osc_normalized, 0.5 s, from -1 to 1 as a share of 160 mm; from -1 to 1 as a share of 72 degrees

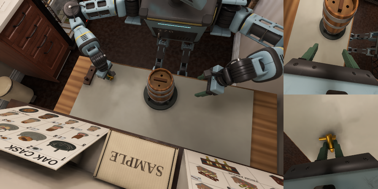R 409 -368 26, -1 -4 -100, 99 -16 -1, 21. L 456 182 241, 0 -50 -87, -100 -1 0, 79. Base. Camera 790 72 929, -31 -19 -93, -27 96 -11

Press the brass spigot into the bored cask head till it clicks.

[-0.004, 0.150, 0.540, 0.115, -0.015, 0.011, 1.00, -0.082, -0.575, 0.126, 0.016, 0.143, 0.238, 0.42, 0.000, 0.000, 0.000]
